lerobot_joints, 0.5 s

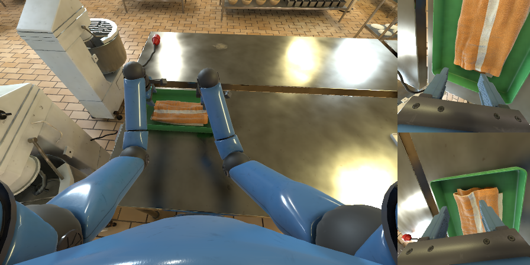R joints -21 35 90 -9 -103 -70, 656 -37 124, 40 -2 -91, -91 6 -41, 64. L joints 2 36 88 2 -103 85, 687 234 117, 36 -2 -93, -93 6 -36, 64. Torso joints 689. Base. Head 0 57. Camera 101 0 702, 54 0 -84, 0 -100 0
{"right_j1.pos": -20.7, "right_j2.pos": 34.7, "right_j3.pos": 90.3, "right_j4.pos": -9.5, "right_j5.pos": -102.7, "right_j6.pos": -69.7, "right_grip.pos": 68, "left_j1.pos": 2.5, "left_j2.pos": 35.7, "left_j3.pos": 88.0, "left_j4.pos": 2.1, "left_j5.pos": -102.6, "left_j6.pos": 84.7, "left_grip.pos": 68, "t1.pos": 689.4, "forward.pos": 0.0, "left.pos": 0.0, "turn_left.pos": 0.0, "pan.pos": 0.1, "tilt.pos": 57.2}

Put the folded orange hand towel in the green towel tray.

{"right_j1.pos": -18.1, "right_j2.pos": 24.0, "right_j3.pos": 113.0, "right_j4.pos": -12.3, "right_j5.pos": -104.0, "right_j6.pos": -75.1, "right_grip.pos": 84, "left_j1.pos": 8.0, "left_j2.pos": 27.4, "left_j3.pos": 107.0, "left_j4.pos": 6.3, "left_j5.pos": -101.7, "left_j6.pos": 81.4, "left_grip.pos": 81, "t1.pos": 689.5, "forward.pos": 0.0, "left.pos": 0.0, "turn_left.pos": 0.0, "pan.pos": 0.0, "tilt.pos": 57.2}
